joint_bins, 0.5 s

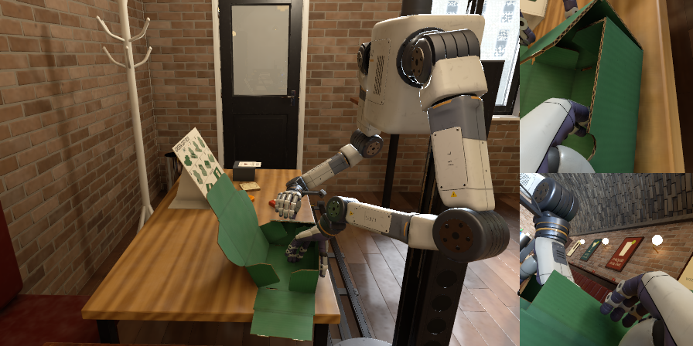R joints -10 24 -18 77 126 -67 -123, 339 -86 893, 20 78 -59, 14 57 81, 52, tips 15 13 124, 21 80 126, 4 80 125, -13 80 122, -28 82 109. L joints -7 30 -55 108 -7 -51 5, 290 74 823, 14 25 -96, -58 81 12, 96, tips 15 8 123, 21 -108 123, 5 -106 126, -12 -106 122, -29 -104 102. Torso joints 907. Base. Camera 416 941 1413, 2 -94 -33, -100 -2 0

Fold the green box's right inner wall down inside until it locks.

128 128 128 128 128 128 128 134 129 129 128 128 128 128 128 128 128 128 128 128 128 128 128 126 100 143 128 116 61 148 255 128 132 128 128 132 130 128 128 128 128 128 128 128 128 128 128 128 128 128
